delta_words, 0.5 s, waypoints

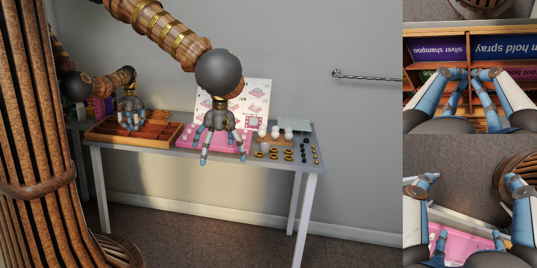R 75 558 1108, 0 100 0, -84 0 55, 195, tips 0 -110 179, 109 0 179, 0 109 179, -109 0 179. L -338 618 1460, 2 100 0, -86 2 -51, 13, tips 0 17 177, 17 -2 176, 2 -16 177, -16 1 176. Base. Camera 653, 1 40 92, 100 -2 0

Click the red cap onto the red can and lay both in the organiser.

R right 0 tipaway 0t500500500 L left 6 up 97 away 3 tipaway 0 open 6t500503501i504502502m499495502r496499502 B500500500
